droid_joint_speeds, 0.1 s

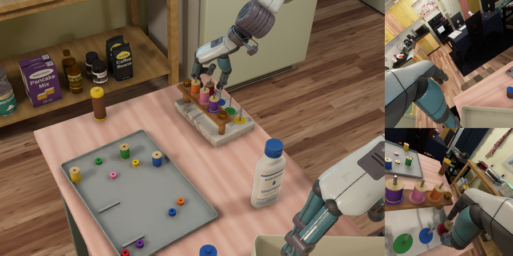R joints 53 107 -75 125 33 -43 91, 422 -625 948, 0 0 -100, 82 -57 0, 22, tips 22 28 154, 23 88 155, 9 54 91. L joints 105 46 -63 112 66 -97 58, 687 157 1330, 0 0 -100, -100 0 0, 119, tips 22 14 152, 30 -130 154, 6 -130 154. Torso joints 533. Base. Camera 1052 411 1886, -35 -64 -68, -88 47 2

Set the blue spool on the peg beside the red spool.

[0.00, 0.17, 0.20, 0.11, 0.30, -0.03, -0.21, 0.82, 0.000, 0.000, 0.000, 0.000, -0.009, 0.000, 0.000, 0.000, 0.000, 0.00, 0.01, 0.00, 0.01, 0.00, 0.00, 0.00, 0.00, 0.000, 0.000, 0.000, 0.000, 0.000, 0.000, 0.000, 0.000, 0.000, 0.000, 0.000, 0.000, 0.00]
